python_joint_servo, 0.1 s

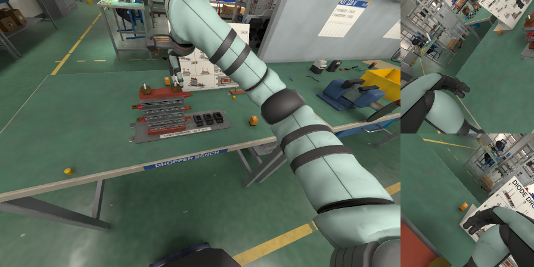R joints 98 40 -39 84 93 -123 91, 659 -94 177, 0 0 -100, 100 2 0, 68, tips 5 -6 103, 20 74 105, 5 75 105. L joints 143 107 -84 103 141 -107 52, 468 369 322, 0 0 -100, -98 21 0, 72, tips 12 3 105, 21 -82 105, 5 -82 105. Torso joints 121. Base. Camera 233 -29 398, 60 -25 -76, -29 -95 9
right.servo_j([1.705, 0.695, -0.687, 1.461, 1.623, -2.142, 1.596])
right.gripper.move(0.068)
right.move_thumb(0.005, -0.006, 0.103)
right.move_index(0.020, 0.074, 0.105)
right.move_middle(0.005, 0.075, 0.105)
left.servo_j([2.495, 1.876, -1.460, 1.803, 2.466, -1.870, 0.910])
left.gripper.move(0.072)
left.move_thumb(0.012, 0.003, 0.105)
left.move_index(0.021, -0.082, 0.105)
left.move_middle(0.005, -0.082, 0.105)
torso.move(0.121)
base.move(0.000, 0.000, 0.000)

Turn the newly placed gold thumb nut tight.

right.servo_j([1.697, 0.723, -0.693, 1.506, 1.650, -2.162, 1.643])
right.gripper.move(0.061)
right.move_thumb(0.032, 0.003, 0.102)
right.move_index(0.020, 0.075, 0.105)
left.servo_j([2.493, 1.877, -1.461, 1.800, 2.465, -1.867, 0.905])
left.move_thumb(0.012, 0.003, 0.104)
left.move_index(0.020, -0.083, 0.105)
